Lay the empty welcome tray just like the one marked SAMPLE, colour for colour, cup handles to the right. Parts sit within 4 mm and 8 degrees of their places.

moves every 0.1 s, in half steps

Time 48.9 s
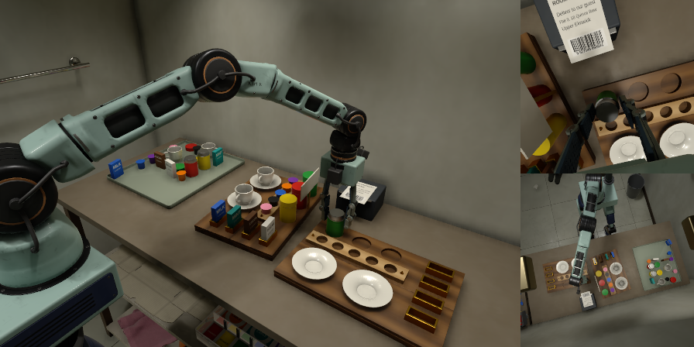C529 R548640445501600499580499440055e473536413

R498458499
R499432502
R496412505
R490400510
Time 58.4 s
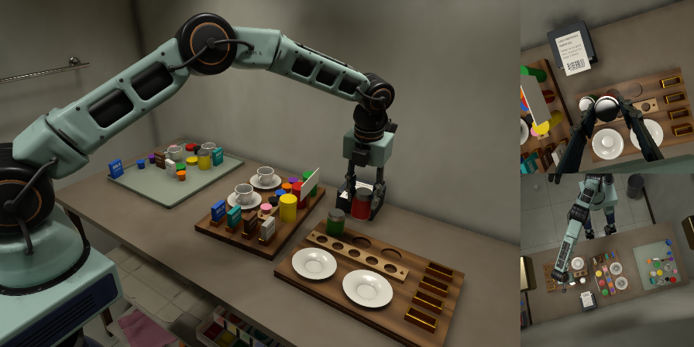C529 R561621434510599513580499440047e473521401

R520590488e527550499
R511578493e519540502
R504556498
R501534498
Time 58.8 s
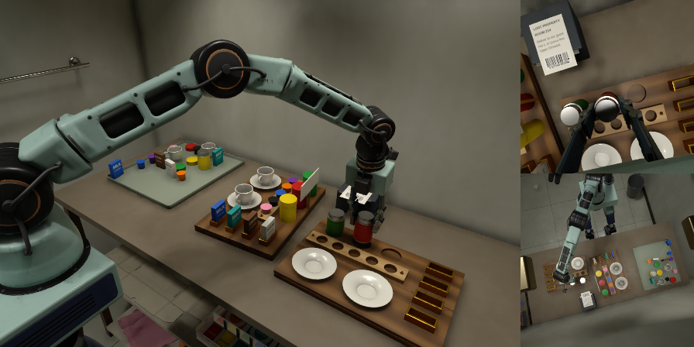C529 R564636433511599513580499440047e478531401

R500516500
hold
hold
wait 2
R502504501
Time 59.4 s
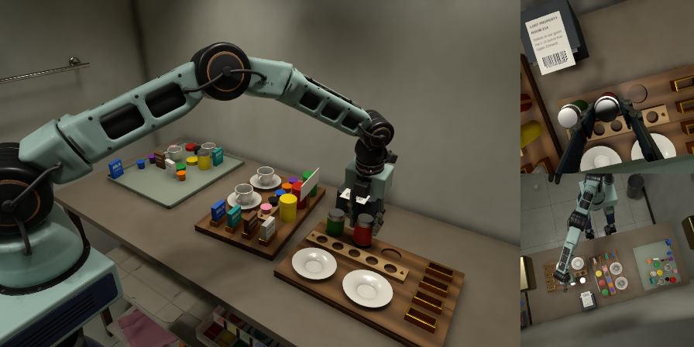C529 R563637433511599513580499440047e478532402

R502510501
R500516500
R500518500
R500514500
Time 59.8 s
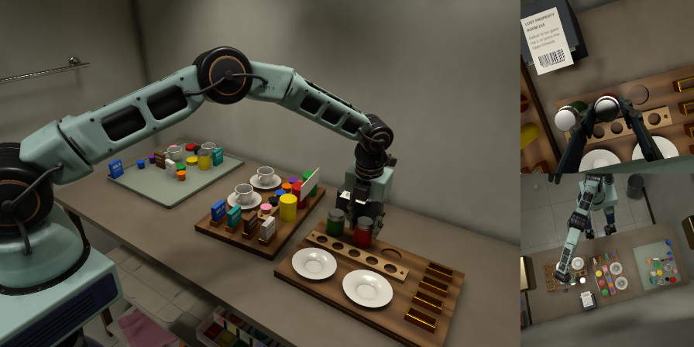C529 R564640433511599513580499440047e479534402

R500508500
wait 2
R500500500
hold
R500500500500500500508
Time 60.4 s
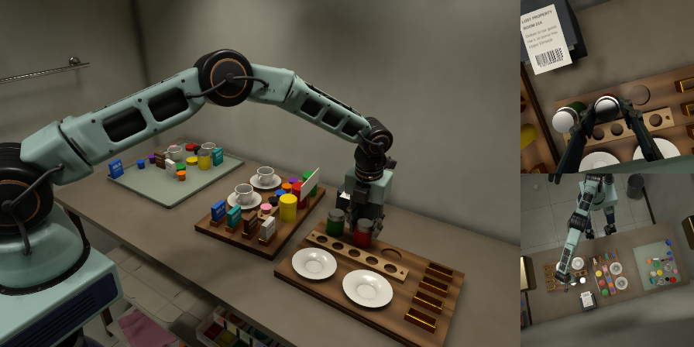C529 R564641433511599513580499440047e479535402

hold
hold
hold
hold
R500498500
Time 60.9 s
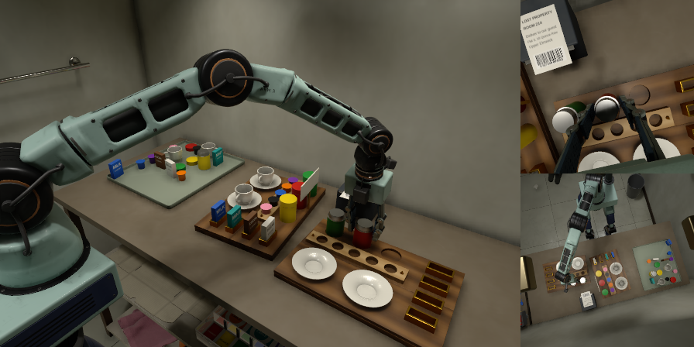C529 R564641433511599513580499440055e479535402

R500490500
R498476499
R497458500
R497434503
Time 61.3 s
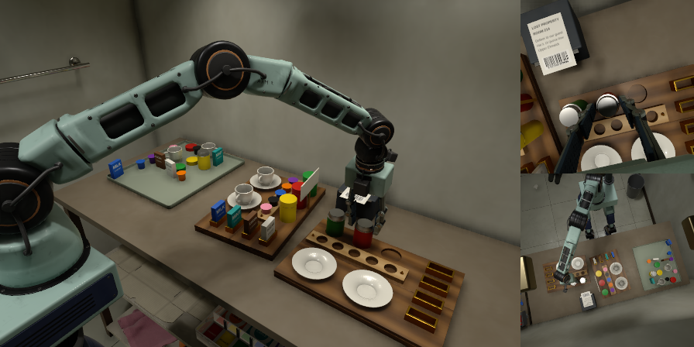C529 R563635433511598513580499440055e478531401

R492414509
R478408521501500498500
R461412535
R445428551503500500500
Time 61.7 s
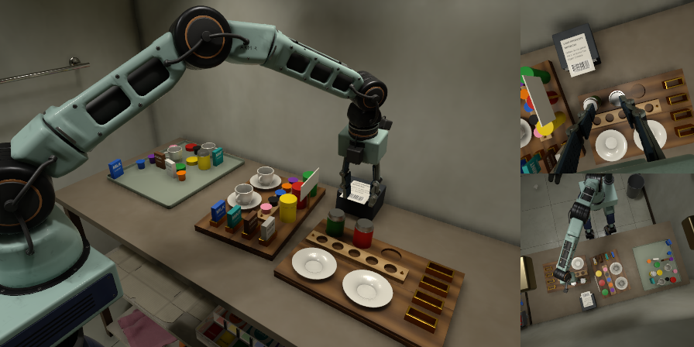C529 R558615438513598514580498440055e471519402

R435446563503500500500
R426464571504500498500
R423478574e442462530
R422490576504500498500e443470531
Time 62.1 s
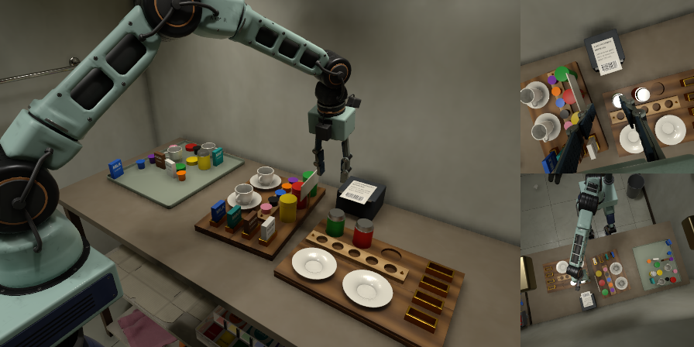C529 R542608454514598517580499440055e459508407

R422498576504500498500
R422500573504500498500
R421498574504498498500
R421500574504498498500
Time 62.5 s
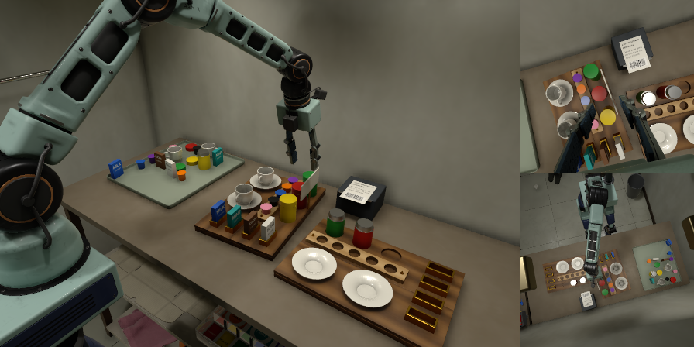C529 R525608471516597520580499440055e447503412

R422500576504500498500
R422500576504500498500
R423500574503500497500
R421500574503500497500
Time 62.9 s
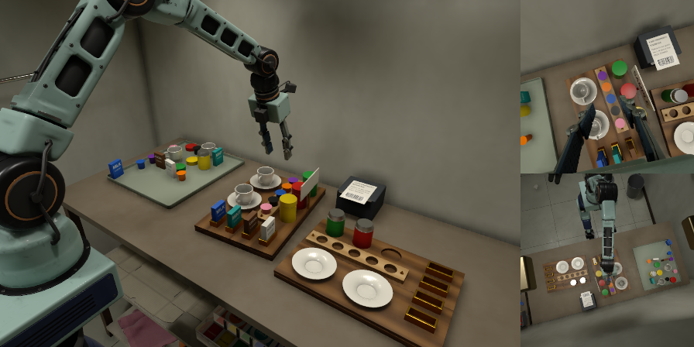C529 R508608487519596523580499440055e437501418

R423502574504500498500
R423500574504500498500
R422500576504500498500
R421500574505500497500e448512532
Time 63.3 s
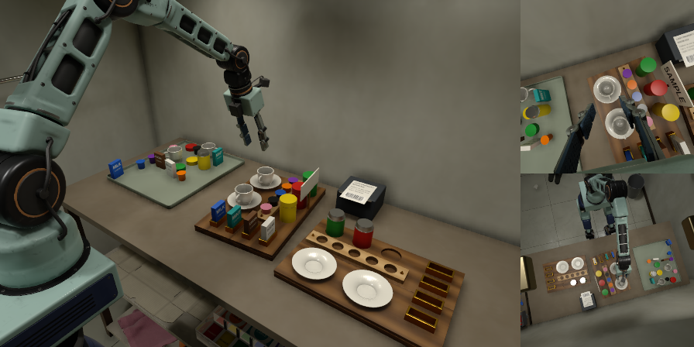C529 R491608504520595525580499440055e427502424

R422500576
R423500574504500498500
R423500574505500497500
R422500576
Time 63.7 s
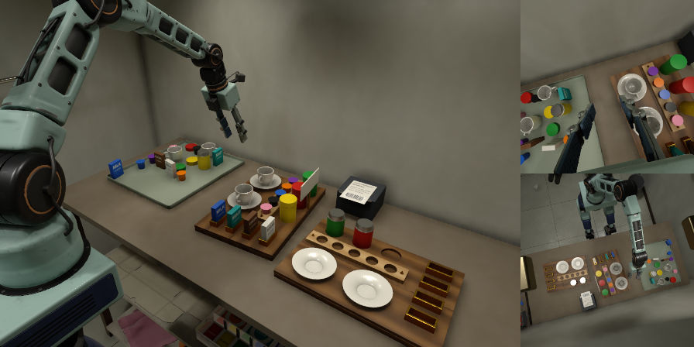C529 R474608520523593528580499440055e416506431

R422500576504500498500
R423504574505500497500
R423508574505500497500
R425518573505500497500
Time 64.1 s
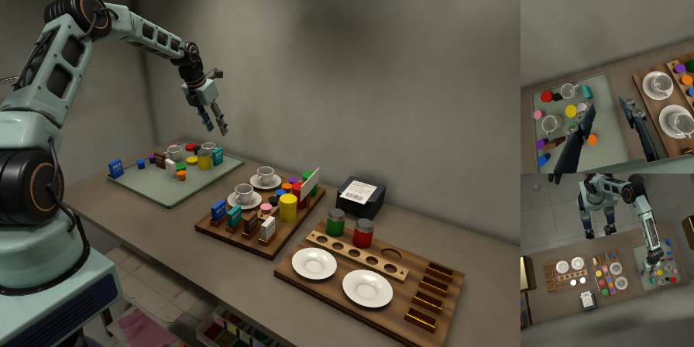C529 R457609537525592531580499440055e407514438

R427530572
R437548564504498498500
R444564555504498498500
R461572538504500498500
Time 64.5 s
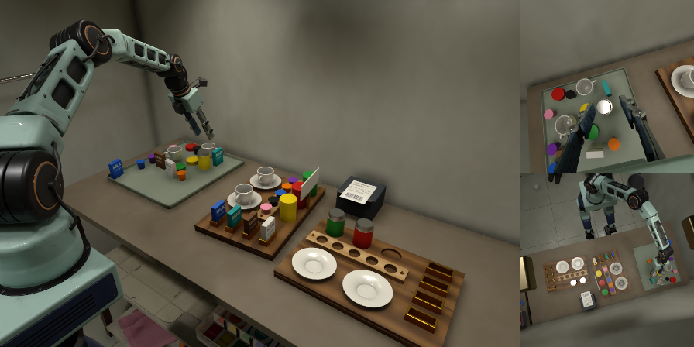C529 R443621550526591533580499440055e401528446

R478570523
R491554511
R497536503
R500516500
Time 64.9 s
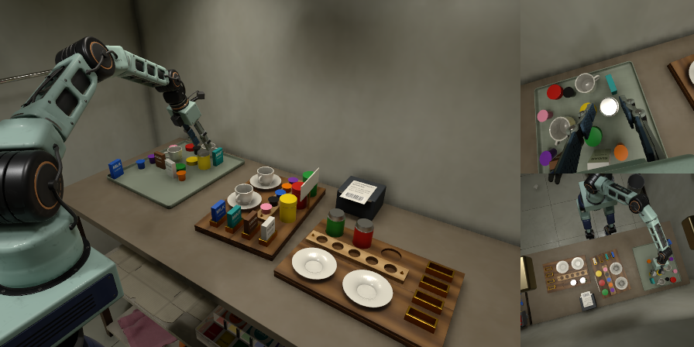C529 R441631552526591533580499440055e400537449

hold
hold
R500500500
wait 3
R500510500
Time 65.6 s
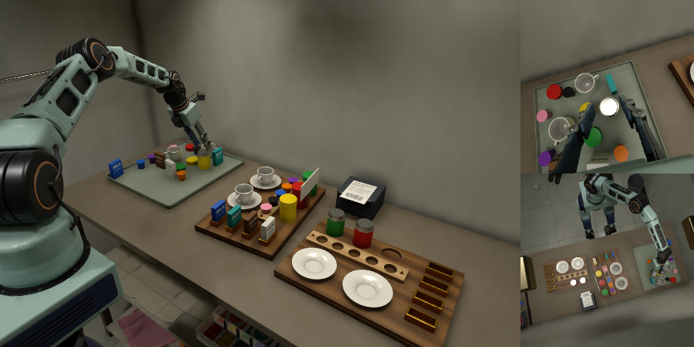C529 R441631552526590534580499440055e400537449

R500520500
R502534501
R502538501
R500540500
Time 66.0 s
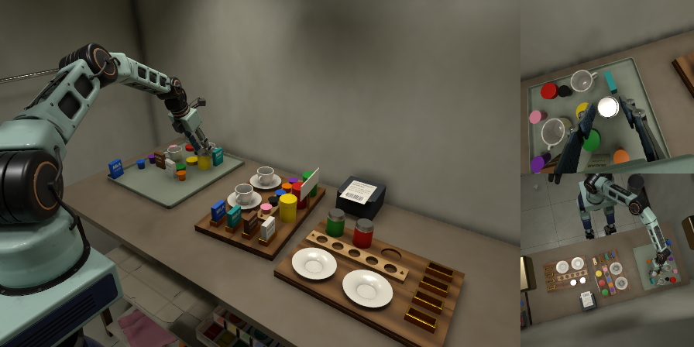C529 R441638552526591534580499440055e401541450

R499532502
R500524500
R500516500
R500508500
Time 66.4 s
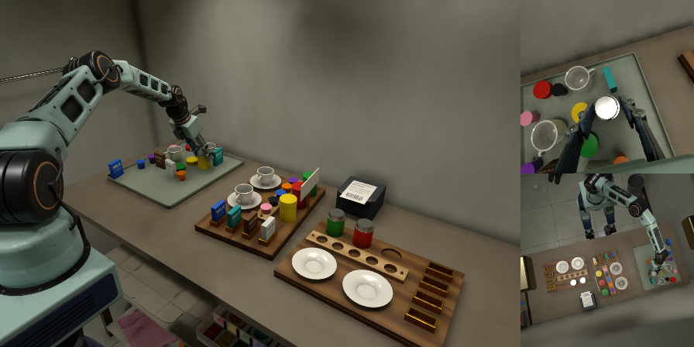C529 R441643552526590534580499440055e401544451

hold
hold
R500500500500500500489
hold
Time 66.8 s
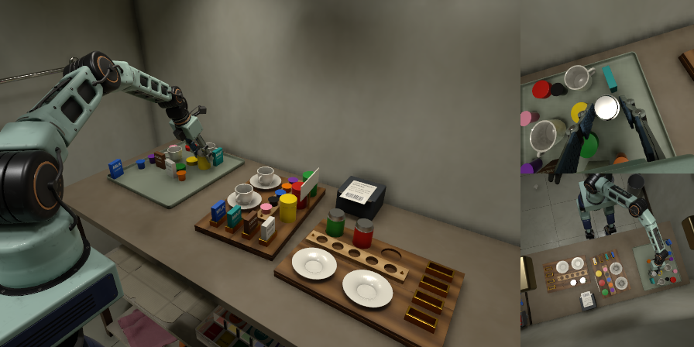C529 R441644552526590534580499440053e401545451

hold
hold
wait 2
R500488500
R500474500
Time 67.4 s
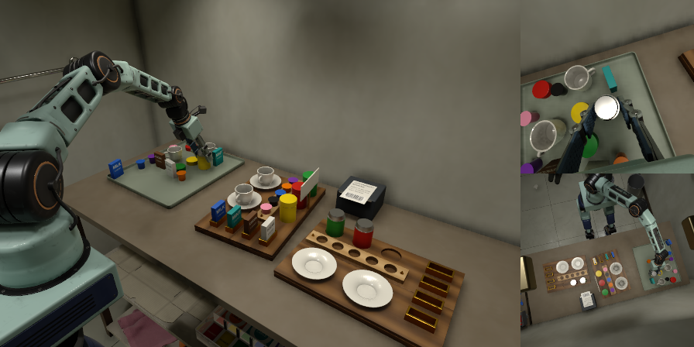C529 R441643552526590534580499440047e401544451

R498450499
R498430499
R504410495e489450485
R510402490500502500500e492444481
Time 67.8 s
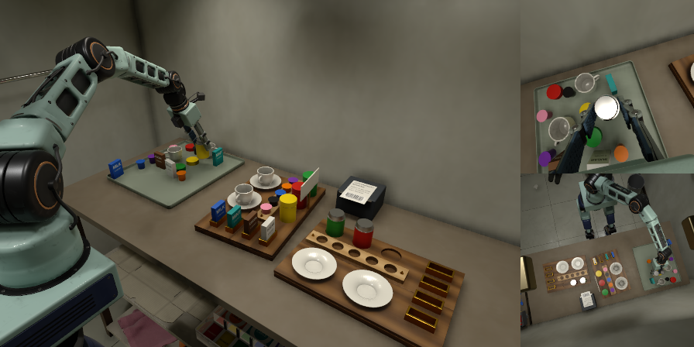C529 R441629552526590534580499440047e400536448

R518396481500504500500
R527404470500506500500
R542418459498508499500
R554430446498510499500
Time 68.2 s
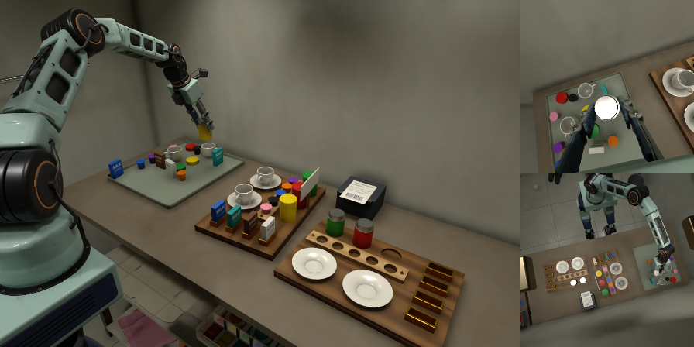C529 R447608546528590533577499437047e400521442

R565448437500512500500
R573464430500512500500
R577480429499514502500
R578490427499514502500
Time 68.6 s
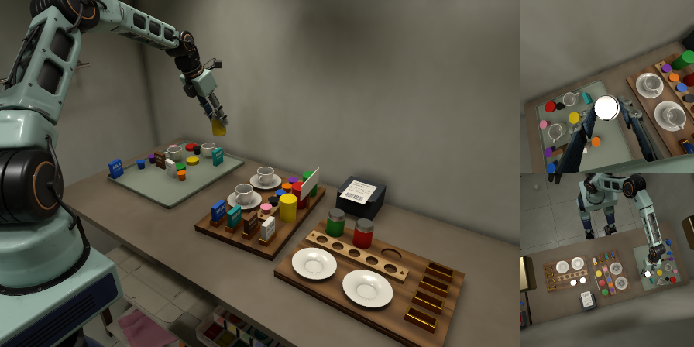C529 R463600531530590531571500430047e404509435

R577498426498514499500
R577500426498516499500
R575500427498516499500
R579500426500514500500
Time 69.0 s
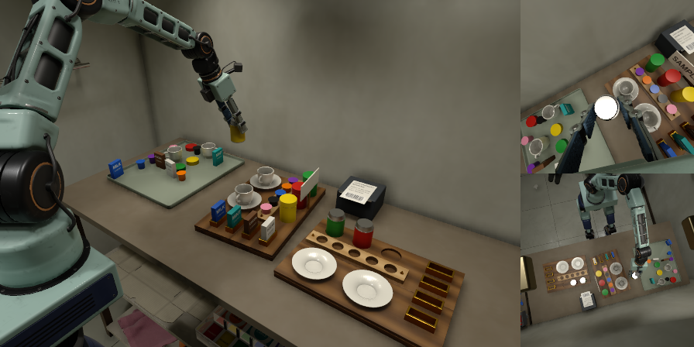C529 R480599515534590527563499422047e409503429

R575500427500514500500e524484483
R577500426498516499500e523488485
R577498429498514499500e528490484
R578498427500514500500e531490484
